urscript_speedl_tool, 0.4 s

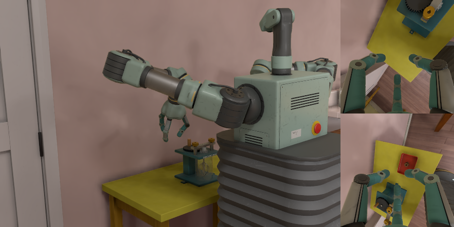R 343 412 1933, -15 91 37, 31 40 -86, 39, tips 0 -28 147, 24 13 146, -24 14 146. L -13 412 1647, -17 92 36, 97 10 20, 60, tips 0 38 146, 33 -19 146, -33 -19 147. Base. Camera 661, -1 20 98, 100 3 0

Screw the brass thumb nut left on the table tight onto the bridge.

speedl(in_tool([0.001, 0.000, 0.000, 0.00, 0.00, 0.00]), a=5) # right
rq_move(184) # right
set_thumb([0.000, 0.000, 0.000]) # right
set_index([0.000, 0.000, 0.000]) # right
set_middle([0.000, 0.000, 0.000]) # right
speedl(in_tool([0.000, -0.002, -0.001, 0.00, 0.02, 0.00]), a=5) # left
rq_move(147) # left
set_thumb([0.000, 0.000, 0.000]) # left
set_index([0.000, 0.000, 0.000]) # left
set_middle([0.000, 0.000, 0.000]) # left
set_base([0.000, 0.000, 0.000])
